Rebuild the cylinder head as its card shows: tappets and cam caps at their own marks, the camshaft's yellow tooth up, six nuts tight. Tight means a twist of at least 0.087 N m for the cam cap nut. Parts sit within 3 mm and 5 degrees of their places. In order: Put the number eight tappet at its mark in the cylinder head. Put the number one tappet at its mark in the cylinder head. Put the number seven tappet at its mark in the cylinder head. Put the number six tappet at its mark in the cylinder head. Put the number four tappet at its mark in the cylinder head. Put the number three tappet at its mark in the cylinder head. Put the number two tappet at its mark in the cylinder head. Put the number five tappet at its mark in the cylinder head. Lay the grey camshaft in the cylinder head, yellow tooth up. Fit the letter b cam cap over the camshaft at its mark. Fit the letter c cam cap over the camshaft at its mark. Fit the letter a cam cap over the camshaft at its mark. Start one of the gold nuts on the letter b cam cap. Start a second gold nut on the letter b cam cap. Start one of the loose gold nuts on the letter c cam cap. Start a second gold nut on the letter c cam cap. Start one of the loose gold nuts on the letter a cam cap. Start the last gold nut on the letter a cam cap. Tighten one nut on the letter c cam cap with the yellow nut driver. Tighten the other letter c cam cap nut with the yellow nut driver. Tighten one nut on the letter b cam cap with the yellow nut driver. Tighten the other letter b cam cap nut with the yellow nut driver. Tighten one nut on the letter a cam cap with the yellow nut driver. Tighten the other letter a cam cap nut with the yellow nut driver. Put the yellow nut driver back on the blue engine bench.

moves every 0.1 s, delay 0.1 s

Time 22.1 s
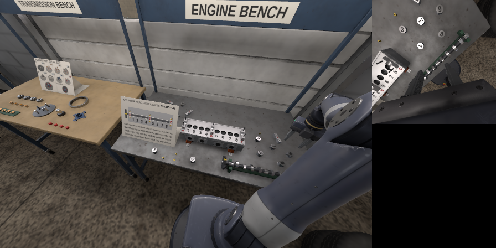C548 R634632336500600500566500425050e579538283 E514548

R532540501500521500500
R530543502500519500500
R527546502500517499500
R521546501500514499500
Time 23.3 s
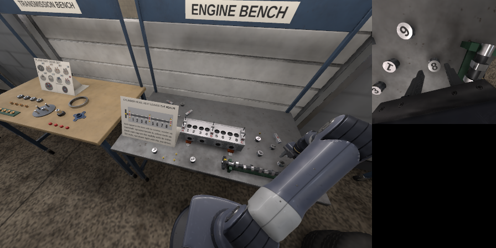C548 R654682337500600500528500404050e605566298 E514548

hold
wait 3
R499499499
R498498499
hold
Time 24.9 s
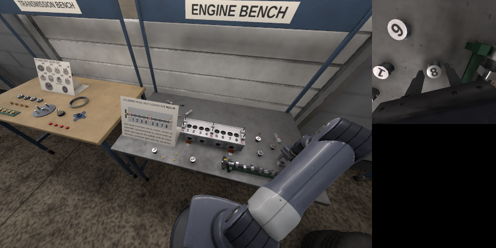C548 R653690337500600500528500404050e608570300 E514548

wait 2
R500499500500500500460
R500500500500500500460
R499500500500500499460
R499499499500500499460
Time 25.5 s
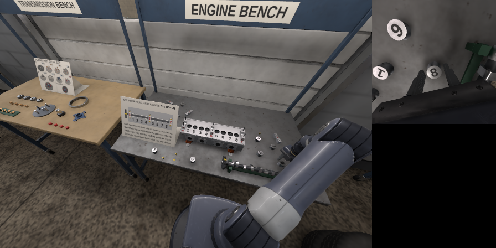C548 R654690337500600500528500404036e608570300 E514548

hold
R500499499
R498491501500501500500
R495476502
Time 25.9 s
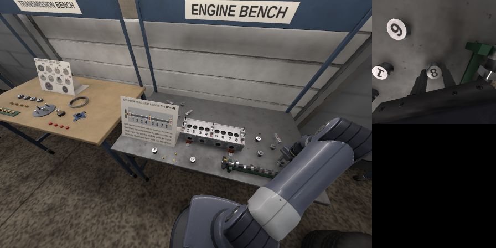C548 R653690337500600500528500404034e607570300 E514548

R486465508500503500500
R473464515500506500500
R464467521500508500500
R460470523500509501500
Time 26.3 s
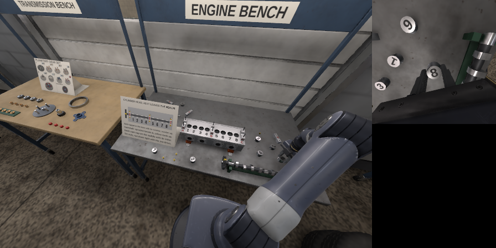C548 R645676342501600500522500402034e598559300 E514548

R459471524500509501500
R459472524500509500500
R460472524500509500500
R460472523500509501500
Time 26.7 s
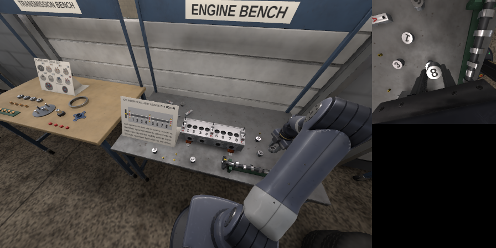C548 R628664353501600500508500400034e585551301 E514548

R460472524501509501500
R460472524501509500500
R459473524500509500500
R458473525500509500500
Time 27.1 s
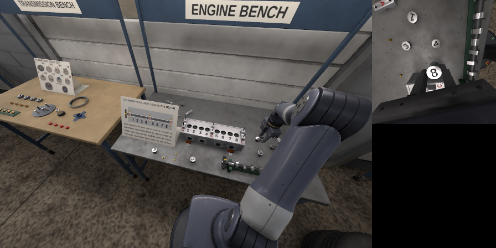C548 R610652363501600500495500400034e574546302 E514548

R458481525500509500500
R457491526500509501500
R462510522500508501500
R472530516501506500500
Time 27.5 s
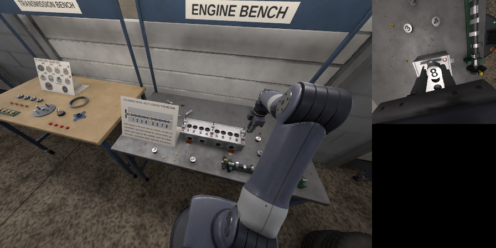C548 R592647374500600499481499402034e566546306 E514548

R483539509501504500500
R494534503
R498524500
R500511499
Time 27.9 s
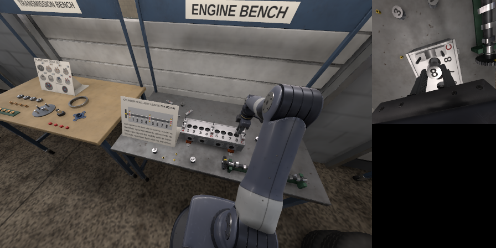C549 R586662377500600500476500403034e566552313 E514548

R500503499
hold
hold
hold
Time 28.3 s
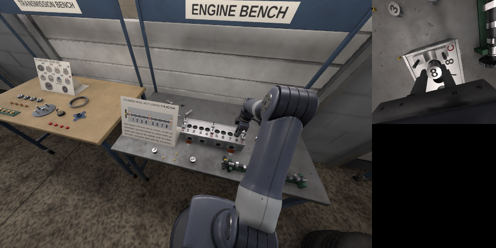C548 R586663378500600500476500403034e566553313 E514548

hold
hold
R501498498
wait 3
R500500499
R500501498
R500502498
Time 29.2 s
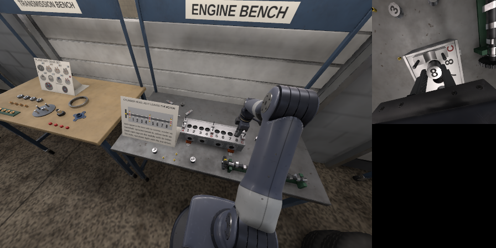C548 R586663377500600500476500403034e566553313 E514548

R500502498
R500503499
R500503499
R500503499
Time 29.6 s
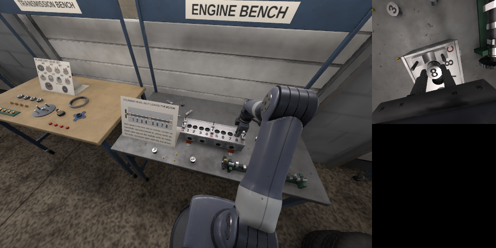C548 R586665377500600500476500403034e566553314 E514548

R500503499
R500503499
R500504499
R500504499
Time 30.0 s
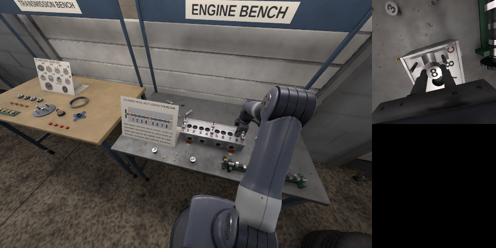C548 R586666377500600500476500403034e567554314 E514548

R500504499
R500504499
R500503499
R500502499
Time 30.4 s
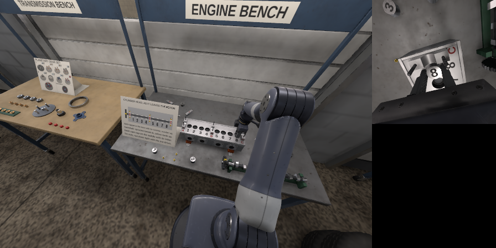C548 R586669377500600500476500403034e567555315 E514548

hold
hold
R500500499500500500517
hold
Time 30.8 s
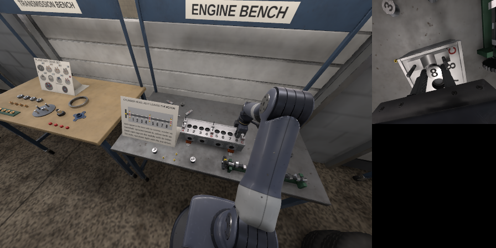C548 R586669377500600500476500403034e567555316 E514548

hold
hold
R500491499
R500475499
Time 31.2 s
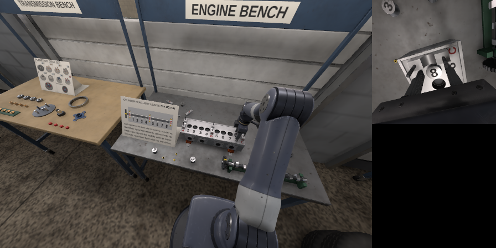C548 R586669377500600500476500403051e567555316 E514548

R503460499
R507453498
R519461496
R536481493
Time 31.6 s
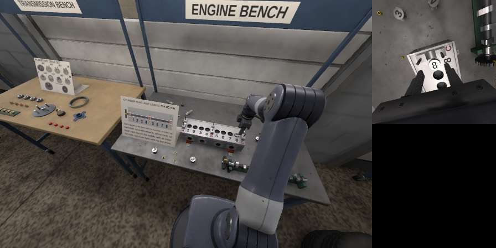C548 R588652377500600500477500403051e566548308 E514548

R547502492
R550515492
R549521492
R548523491
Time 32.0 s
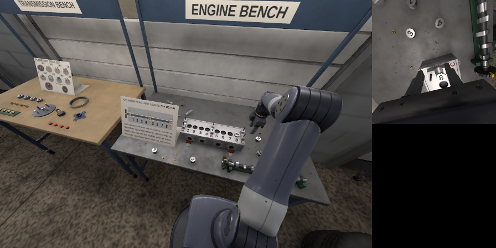C548 R608654374500600500476500403051e577553309 E514548

R547522491
R549523492
R548522492
R548522492
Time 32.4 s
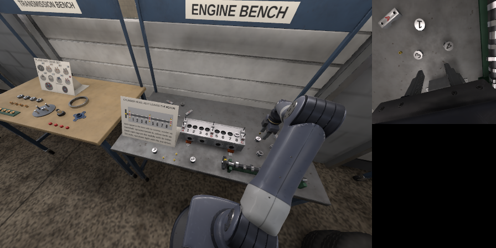C548 R629664371500600500476500403051e590563311 E514548

R548523492
R546524492
R538525493
R522526496
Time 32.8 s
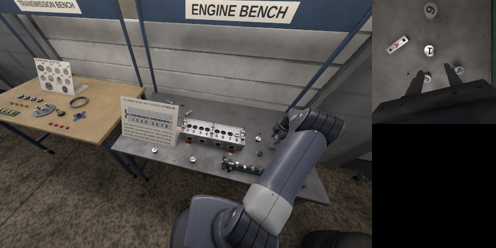C548 R649675368500600500476500403051e601577312 E514548

R509522498
R502512499
hold
hold
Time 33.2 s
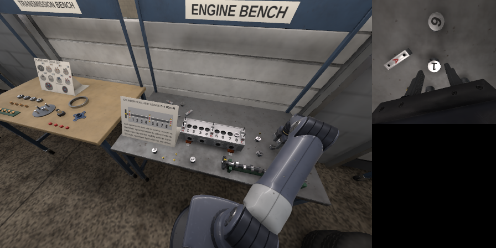C548 R653683367500600500476500403051e604582313 E514548

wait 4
R499499500
hold
R499499499
hold
R499500499
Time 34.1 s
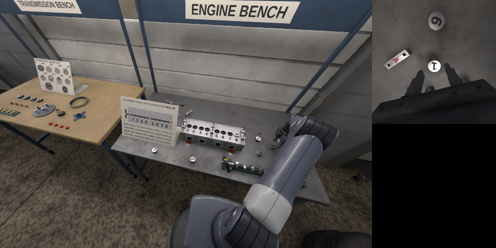C548 R653683368500600500476500403051e604582313 E514548

R499507499
R500514498
R500516498
R500513498
